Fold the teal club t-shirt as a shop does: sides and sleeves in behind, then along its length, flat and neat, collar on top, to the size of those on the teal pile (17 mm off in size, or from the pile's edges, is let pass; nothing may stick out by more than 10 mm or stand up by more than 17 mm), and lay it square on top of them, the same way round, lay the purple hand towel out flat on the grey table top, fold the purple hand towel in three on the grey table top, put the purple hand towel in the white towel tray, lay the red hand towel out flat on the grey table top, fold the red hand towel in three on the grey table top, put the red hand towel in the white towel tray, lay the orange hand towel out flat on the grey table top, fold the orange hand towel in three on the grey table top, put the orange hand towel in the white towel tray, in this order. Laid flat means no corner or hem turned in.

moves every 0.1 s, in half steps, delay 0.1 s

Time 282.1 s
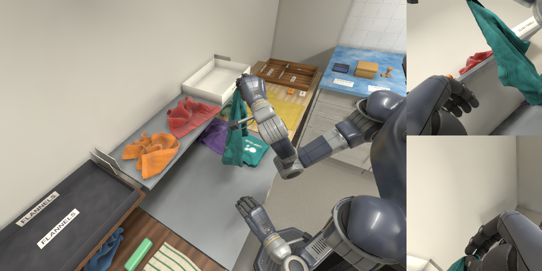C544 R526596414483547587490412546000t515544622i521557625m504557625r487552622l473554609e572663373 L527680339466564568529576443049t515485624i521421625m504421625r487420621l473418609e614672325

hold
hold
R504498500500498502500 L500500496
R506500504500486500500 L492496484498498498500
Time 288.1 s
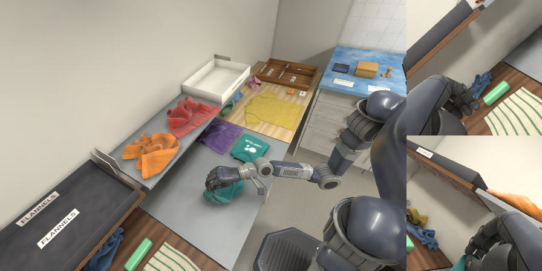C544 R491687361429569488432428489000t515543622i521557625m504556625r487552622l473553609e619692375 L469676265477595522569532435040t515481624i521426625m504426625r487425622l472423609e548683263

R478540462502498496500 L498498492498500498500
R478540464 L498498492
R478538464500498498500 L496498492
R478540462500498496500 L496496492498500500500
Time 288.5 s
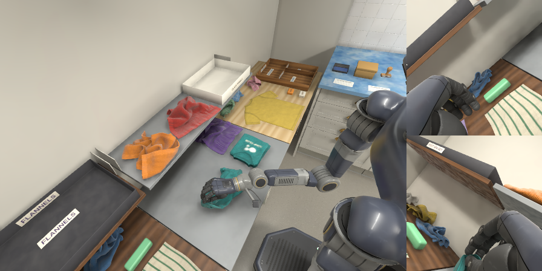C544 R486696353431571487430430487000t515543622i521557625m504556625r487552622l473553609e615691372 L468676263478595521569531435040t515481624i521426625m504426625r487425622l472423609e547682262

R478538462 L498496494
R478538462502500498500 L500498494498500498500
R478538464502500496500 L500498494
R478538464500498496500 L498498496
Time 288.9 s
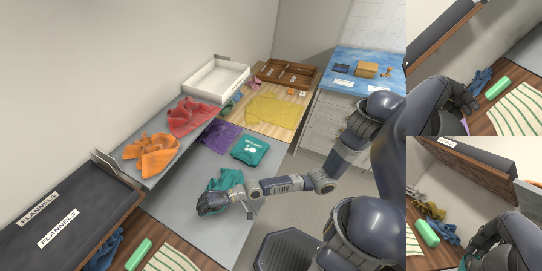C544 R480705344433573488428432486000t515543622i521557625m504556625r487552622l473553609e610689368 L467676262479596520570529434040t515481624i521426625m504426625r487425622l472423609e546681261

R478538464 L498498496498500500500
R478536466500500498500 L500498496498500498500
R478534462500498496500 L500498496
R478534462 L500498496498500498500
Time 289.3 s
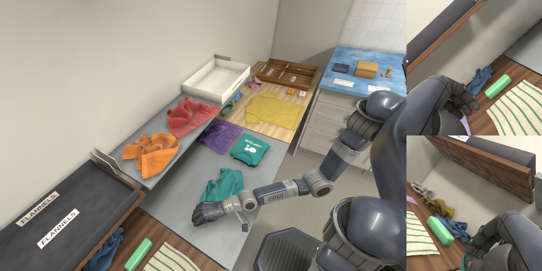C544 R474715335435575486427434485000t515543622i521557625m504556625r487552622l473553609e602686365 L466676260480596519570527434040t515481624i521426625m504426625r487425622l472423609e545680260

R478536464502500498500
R478536464502500496500 L502498500
R480530466500498496500 L502498500498500500500
R488516480
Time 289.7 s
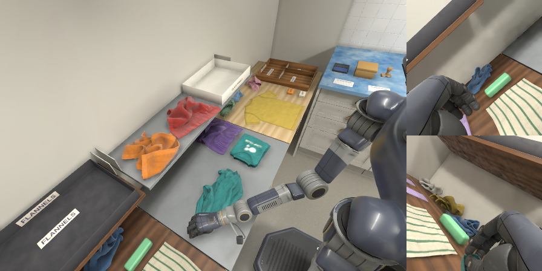C544 R469722327437576487425435484000t515543622i521557625m504556625r487552622l473553609e593680361 L466676260481597518570526434040t515481624i521426625m504426625r487425622l472423609e545680259

R498504494
hold
hold
hold
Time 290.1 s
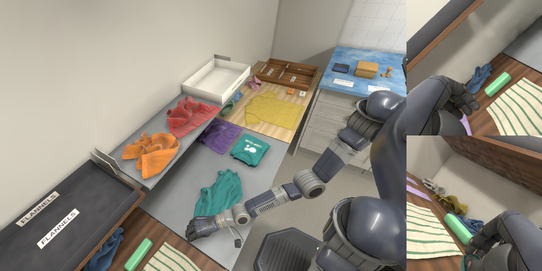C544 R469723327437576486425435484000t515543622i521557625m504556625r487552622l473553609e592679361 L466676260481597518570526434040t515481624i521426625m504426625r487425622l472423609e545680259

hold
R502506500t502509497l500501500
R502512500t501501500i500497499m500500499r500504500l500505500
R504510502t500492502i500503500m500505500r500508500l499509500
R504506502t500490502i500504500l499508500
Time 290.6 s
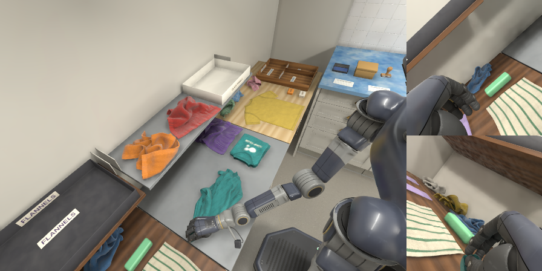C544 R468725327437576487425436484000t515543623i521557625m504556625r487554622l472556609e591679361 L466676260481597518570526434040t515481624i521426625m504426625r487425622l472423609e545680259

R504504500t500484502i500510501m500509501r500511500l500510500
Rt500493501i500504501m500504501r500505500l501504500
R502500500t500491500i500508500m500508500r500509500l501508500
hold
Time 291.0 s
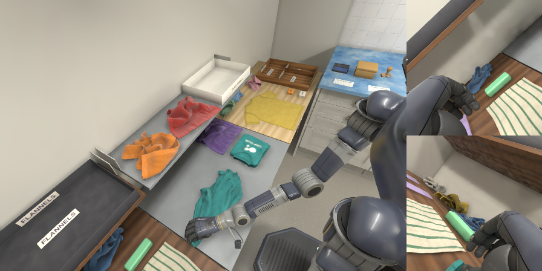C544 R469726327437576486425435484020t515529625i521564626m504564626r487564622l472566609e590679361 L466676260481597518570526434040t515481624i521426625m504426625r487425622l472423609e545680259

Rl500505500
hold
hold
R504496500t500498500i500501500m500501500r500502500l500502500
R502488498502502496500 L504498502
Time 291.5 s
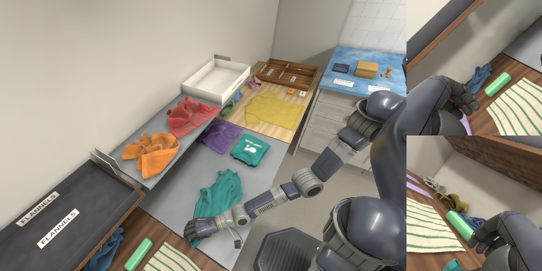C544 R469726327437576486425435484030t515524624i521570625m504569625r487570622l472572609e590679361 L466676260481597518570526434040t515481624i521426625m504426625r487425622l472423609e545680259

R504480498502504490500t500498500i500502500m500502500r500502500l500502500 L506498504
R504466498502504490500 L508498506
R506458498502504490500t500498500i500502500m500503500r500502500l500502500 L508498508
R506452498502504490500t500498500l500502500 L510498510
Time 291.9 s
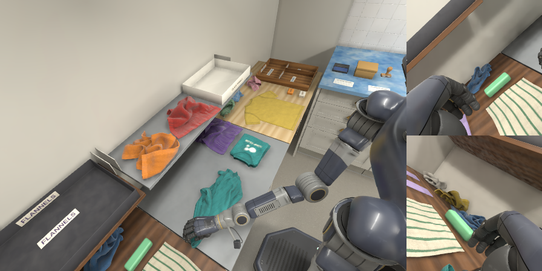C544 R469719327442581489420441486034t515522624i521572625m504572625r487572622l472574609e594677351 L467676261481597518570526434040t515481624i521426625m504426625r487425622l472423609e545680260

R508456500502504488500t500497500i500503500m500503500r500503500l500503500 L510498512
R508462502502504488500 L510498514
R510470500502504488500 L512498514
R510474502502504490500 L512498516500502498500
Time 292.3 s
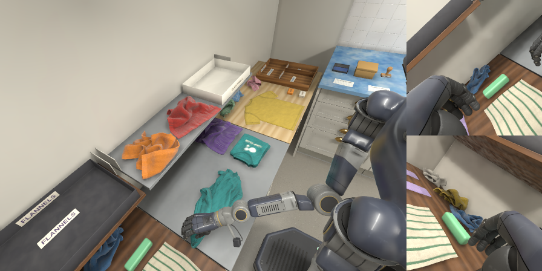C544 R470711326449586492415449487040t515520624i521575625m504575625r487575622l472577609e595667335 L469676264481597518570526434040t515481624i521426625m504426625r487425622l472423609e546682261

R512480502502502492500 L512498516498504498500
R512482504500502492500 L512498516498504498500
R514482506500502492500 L514500518498504498500
R516482508500502494500 L514500518498506498500
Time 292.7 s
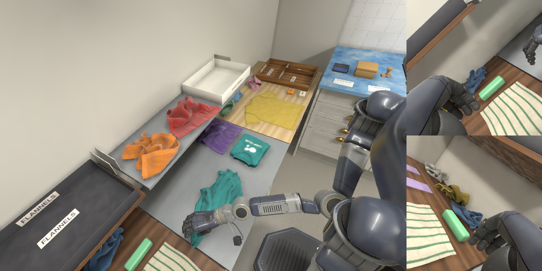C544 R473708327454589493412454488040t515519624i521575625m504575625r487575622l472577609e595661329 L470676267483597517569524432040t515481624i521426625m504426625r487425622l472423609e547682262

R518484510500502494500 L514500518496506498500
R520482514502502494500 L516500520496504498500
R522484516502502492500 L516500522498504498500
R522484518500502492500 L518500524498504498500
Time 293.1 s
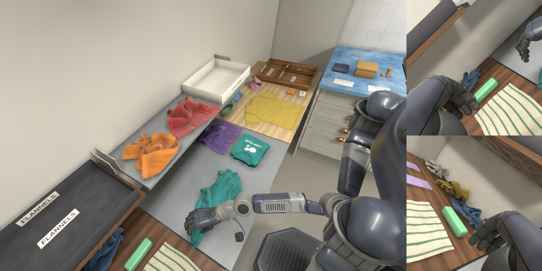C544 R476704329458591495410458488040t515519624i521575625m504575625r487575622l472577609e597658325 L473676271485598515567521429040t515481624i521426625m504426625r487425622l472423609e547683264

R524484520500502494500 L518502526498504498500
R528484522500502494500 L518502526498504498500
R530486526500502492500 L518502526496506498500
R530486526500500492500 L520502528
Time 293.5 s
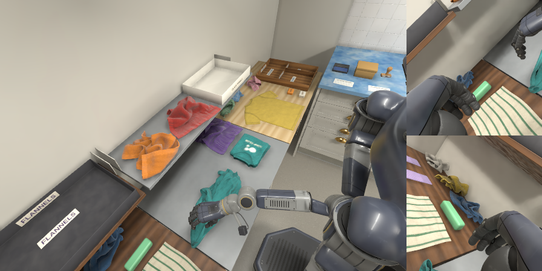C544 R482701334463593495408463490040t515519624i521575625m504575625r487575622l472577609e600658323 L477677276487598514565519426040t515481624i521426625m504426625r487425622l472423609e549685266

R530486530502500494500e508492490 L520502528498504498500
R534486532502502494500e510494490 L520504530498506498500
R536486532500502494500e510498494 L522504532498506498500
R538488536500502492500 L522502532498504498500
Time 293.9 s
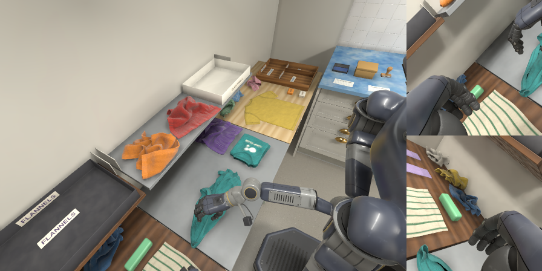C544 R488699340468595496406468491040t515519624i521575625m504575625r487575622l472577609e602657322 L480678283489599512562516423040t515481624i521426625m504426625r487425622l472423609e551686269

R540488538500502492500 L522504534496504498500
R540488540502502494500 L524504534496504498500e514508508
R542488542502500494500 L526504536498504498500e514508508
R544488544500500492500 L526506536498504498500
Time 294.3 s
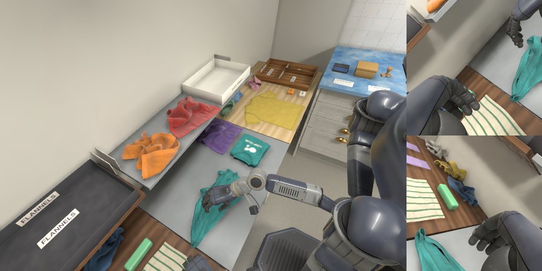C544 R497696349473596497404472492040t515519624i521575625m504575625r487575622l472577609e605659321 L485679290491599510560513421040t515481624i521426625m504426625r487425622l472423609e554688271

R546490546500502492500 L526506538498506498500
R546490548500502494500e502502502 L526506540498506498500
R548492550500502494500e498502502 L526506540498504498500
R550492552500502492500e496504504 L528506542498504498500
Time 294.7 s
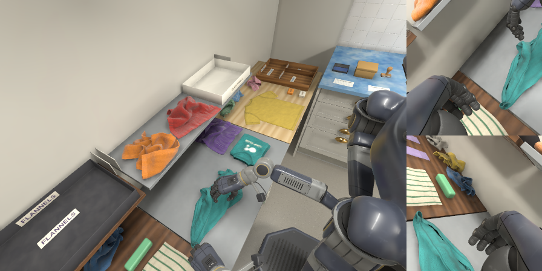C544 R508694361478598497403478493040t515519624i521575625m504575625r487575622l472577609e606660322 L491681300493599508557511418040t515481624i521426625m504426625r487425622l472423609e557690275

R552492554502502492500e494506508 L528506542496504498500
R554490556502502492500e492508510 L528506544496504498500
R554492558500502492500e488510514 L530508546498506498500
R556494560500500494500e484510516 L532508546
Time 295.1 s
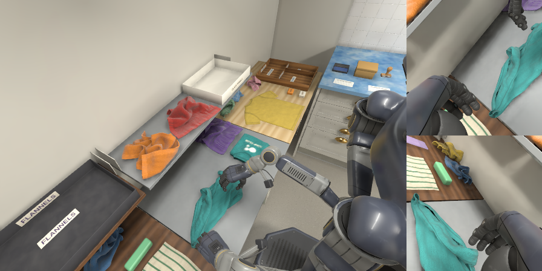C544 R518693371483599499402483494040t515519624i521575625m504575625r487575622l472577609e604662324 L496683308495600506555508417040t515481624i521426625m504426625r487425622l472423609e560691279

R558494562500500494500e482510518 L532508546498504500500
R560494564500502492500e476510522 L532508548496504498500
R560494564500502492500e472512526 L532508550496506498500
R562496566500502492500e470514532 L532508550498506498500
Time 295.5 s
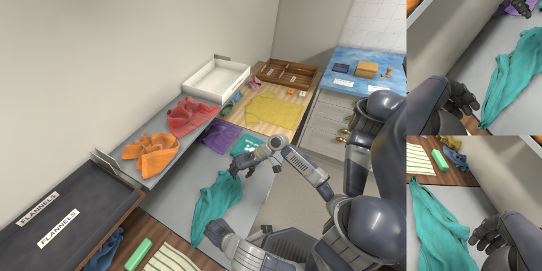C544 R531691385488599499401488495040t515519624i521575625m504575625r487575622l472577609e600664329 L503685318496600504552505415040t515481624i521426625m504426625r487425622l472423609e564692283

R564496568500502492500e466514538 L532510550498504498500
R566496570500502492500e462514546 L534510552498504498500
R566496572502500494500e458516554 L536510554498504498500
R568496574502500494500e458516564 L536510556498504498500
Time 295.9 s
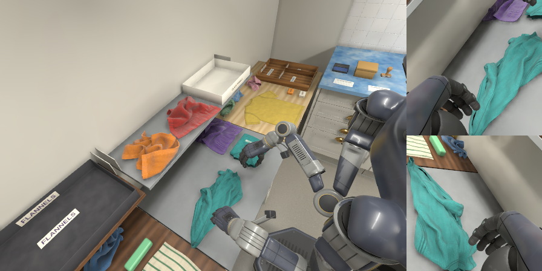C544 R544691400494600499400494496040t515519624i521575625m504575625r487575622l472577609e592668339 L509687330498600503549503413040t515481624i521426625m504426625r487425622l472423609e568693285

R570498574500502492500e458518574 L536510556498504498500
R570500576500502492500e460516582 L538510556498506498500
R568500574500502494500e466514586 L536510554
R546498546500502496500 L524506534498502500500
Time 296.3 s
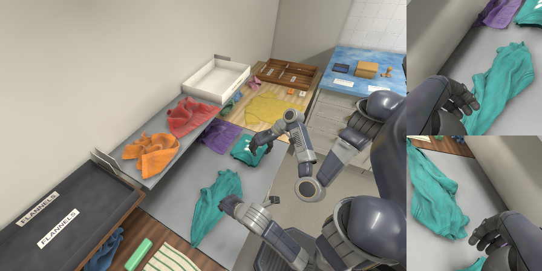C544 R559690417499600500400499497040t515519624i521575625m504575625r487575622l472577609e583671356 L517690342500600501546501411040t515481624i521426625m504426625r487425622l472423609e570693286

R518498516 L510500512
hold
R500500496
hold
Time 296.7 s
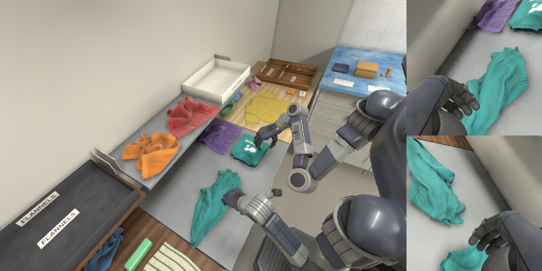C544 R563690421500600500400500498040t515519624i521575625m504575625r487575622l472577609e583672358 L519690345500600500545500411040t515481624i521426625m504426625r487425622l472423609e569693286

L502500500
R502500502
R500500502
R500500500
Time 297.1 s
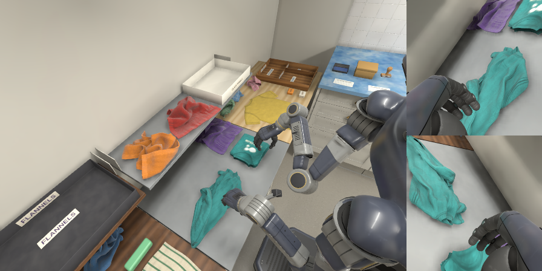C544 R563690421500600500400500498040t515519624i521575625m504575625r487575622l472577609e583672359 L519690345500600500545500411040t515481624i521426625m504426625r487425622l472423609e570693286

hold
hold
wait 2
R502498504504498500500
R500494510510498500500
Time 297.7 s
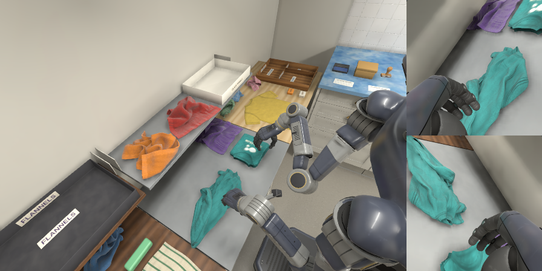C544 R563690421500600500400500497040t515519624i521575625m504575625r487575622l472577609e583672359 L519690345500600500545500411040t515481624i521426625m504426625r487425622l472423609e570693286

R500488516516496500500e512512508
R498482522522494500500e520520512
R496478528528492500500e524524514
R492472528534488502500e530528516
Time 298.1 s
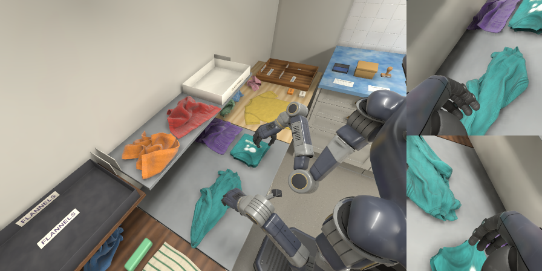C544 R562688426500599514400501494040t515519624i521575625m504575625r487575622l472577609e586676361 L519690345500600500545500411040t515481624i521426625m504426625r487425622l472423609e570693286

R488466526538484502500e536532520
R484462522542482502500e542534522
R478458514546478502500e550534522
R474458502546474504500e556534524
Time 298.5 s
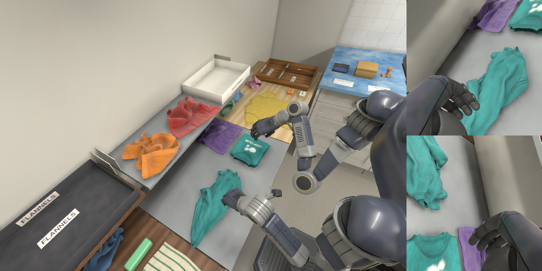C544 R558680433495590543402504482040t515519624i521575625m504575625r487575622l472577609e596683365 L519690345500600500545500411040t515481624i521426625m504426625r487425622l472423609e570693286

R470460492546470504500e560534526
R470464486546468502500e564532528
R474470482546470500500e570528530
R476480474542470500500e574524528
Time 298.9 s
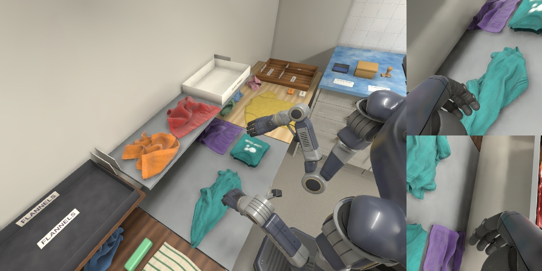C544 R551670432481570569408512463040t515519624i521575625m504575625r487575622l472577609e610690371 L519690345500600500545500411040t515481624i521426625m504426625r487425622l472423609e570693286

R470496466530476504500e576520526
R456524464504490516500e576516524
R446556462474504524500e574512518
R448576456456512524500e568506512
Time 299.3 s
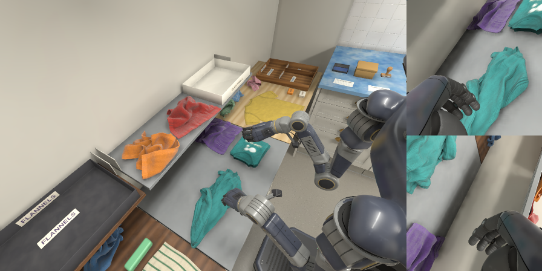C544 R542672425468559574412511453040t515519624i521575625m504575625r487575622l472577609e626693377 L519690345500600500545500411040t515481624i521426625m504426625r487425622l472423609e570693286

R456586450448514524500
R466588442444516522500
R476586436442516518500
R486582434444516516500e552494490
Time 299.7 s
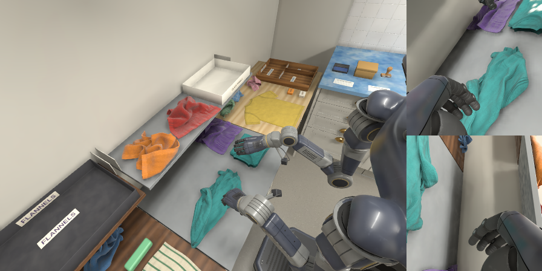C544 R533692412464579550408480466040t515519624i521575625m504575625r487575622l472577609e639693377 L519690345500600500545500411040t515481624i521426625m504426625r487425622l472423609e570693286

R494574434446516514500e548492484
R500564438450516512500e540492484
R502554440454512510500e534492486
R504544450460512508500e526492488
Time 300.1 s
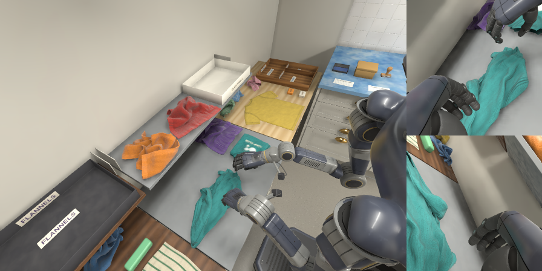C544 R531708397461589521408462489040t515519624i521575625m504575625r487575622l472577609e649691374 L519690345500600500545500411040t515481624i521426625m504426625r487425622l472423609e570693286

R504534458468510506500e520494490
R506524468476506504500
R504514480486504502500
R504506490494502500500
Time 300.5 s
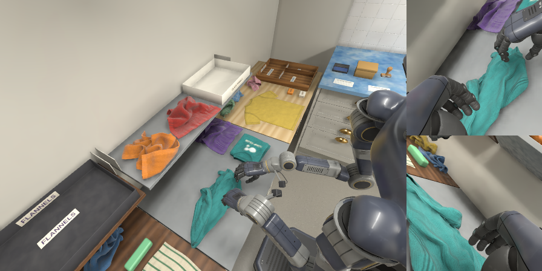C544 R532715388458591504409458504040t515519624i521575625m504575625r487575622l472577609e652690372 L519690345500600500545500411040t515481624i521426625m504426625r487425622l472423609e569693286

hold
hold
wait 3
R500498498
hold
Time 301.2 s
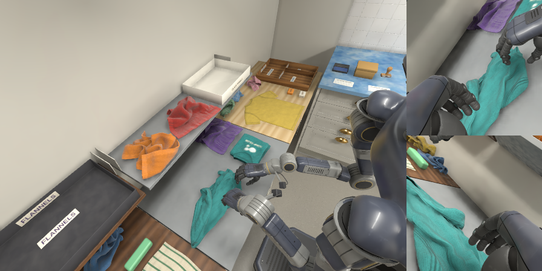C544 R532715388458591503409458505040t515519624i521575625m504575625r487575622l472577609e652690372 L519690345500600500545500411040t515481624i521426625m504426625r487425622l472423609e569693286

hold
hold
R500516500
R498532500
